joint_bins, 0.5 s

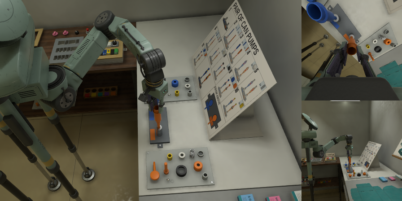R joints -44 111 72 114 -117 -96 -116, 610 -130 210, 1 0 -100, 65 -76 1, 26. Torso joints 617. Base. Camera 505 -793 1053, 8 64 -77, 98 -20 -7

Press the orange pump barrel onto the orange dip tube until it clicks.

129 129 126 126 127 126 128 21 128 128 128 128
